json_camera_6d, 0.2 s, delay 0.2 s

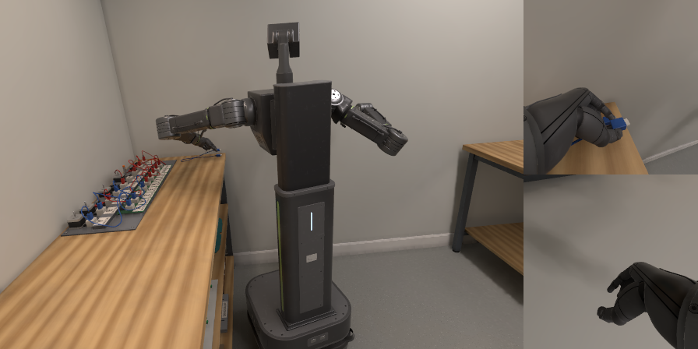R 478 -263 1705, 37 38 85, -84 -26 48, 17, tips 13 19 104, 13 60 105, 5 36 62, -8 34 55, -18 33 50. L -259 -142 1740, 73 61 32, 12 34 -93, 7, tips 13 -25 104, 13 -53 105, 6 -37 57, -8 -34 51, -18 -33 46. Base. Camera 526, -6 -93 -36
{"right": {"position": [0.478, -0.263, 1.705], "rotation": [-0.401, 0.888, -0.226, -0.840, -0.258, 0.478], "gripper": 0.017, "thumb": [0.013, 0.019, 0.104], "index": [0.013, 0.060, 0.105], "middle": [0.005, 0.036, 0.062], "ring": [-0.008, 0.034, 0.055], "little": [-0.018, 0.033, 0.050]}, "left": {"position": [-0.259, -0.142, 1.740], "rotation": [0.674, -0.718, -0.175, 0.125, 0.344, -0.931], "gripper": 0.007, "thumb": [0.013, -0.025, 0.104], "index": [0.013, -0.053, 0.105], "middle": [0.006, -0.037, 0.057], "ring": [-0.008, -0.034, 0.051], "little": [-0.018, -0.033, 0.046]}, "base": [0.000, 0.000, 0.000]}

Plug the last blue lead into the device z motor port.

{"right": {"position": [0.478, -0.263, 1.704], "rotation": [-0.402, 0.888, -0.225, -0.840, -0.259, 0.477], "gripper": 0.016, "thumb": [0.013, 0.019, 0.104], "index": [0.013, 0.060, 0.105], "middle": [0.005, 0.036, 0.062], "ring": [-0.008, 0.034, 0.055], "little": [-0.017, 0.033, 0.049]}, "left": {"position": [-0.295, -0.151, 1.685], "rotation": [0.821, -0.560, -0.109, 0.117, 0.353, -0.928], "gripper": 0.000, "thumb": [0.013, -0.029, 0.103], "index": [0.014, -0.048, 0.103], "middle": [0.006, -0.037, 0.057], "ring": [-0.008, -0.035, 0.051], "little": [-0.018, -0.034, 0.045]}, "base": [0.000, 0.000, 0.000]}
